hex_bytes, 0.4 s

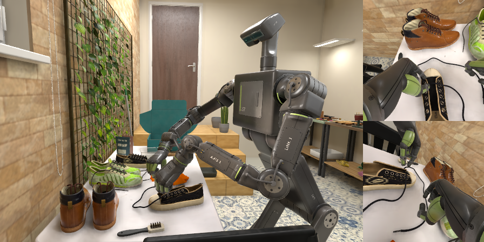R -102 408 988, -2 97 -25, -50 -23 -84, 7, tips 17 31 107, 18 63 108, 6 43 74, -10 40 65, -21 39 59. L -61 384 840, -4 90 44, 83 -21 51, 6, tips 15 -32 124, 16 -61 126, 6 -44 75, -10 -40 66, -21 -39 60. Base. Camera 467, 0 13 99, 100 -2 0

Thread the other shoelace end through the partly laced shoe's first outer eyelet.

7475E7857AC8A4B50CED180080080080080080080080080080180480E8008008007FB8017FC800800800F11800800800800800800800800800800800800800800800800800800
